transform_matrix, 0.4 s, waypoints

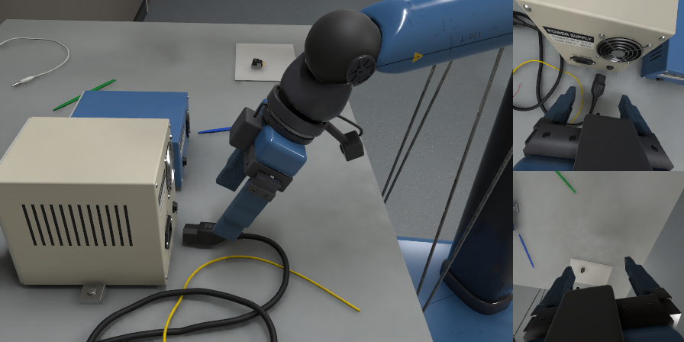R 486 -414 212, 0 0 -100, 0 -100 0, 94. L 614 130 62, 46 -20 -87, -40 -92 0, 81. Camera 793 568 449, -36 -73 -58, -91 42 3
right matrix: 1.000 0.000 -0.001 0.486 0.000 -1.000 0.000 -0.414 -0.001 0.000 -1.000 0.212; gripper: 0.094
left matrix: 0.794 -0.398 0.460 0.614 -0.346 -0.917 -0.197 0.130 0.501 -0.003 -0.866 0.062; gripper: 0.081

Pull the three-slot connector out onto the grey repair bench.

right matrix: 1.000 0.000 0.000 0.486 0.000 -1.000 0.000 -0.414 0.000 0.000 -1.000 0.212
left matrix: 0.794 -0.397 0.461 0.588 -0.345 -0.918 -0.197 0.141 0.501 -0.002 -0.865 0.122; gripper: 0.094
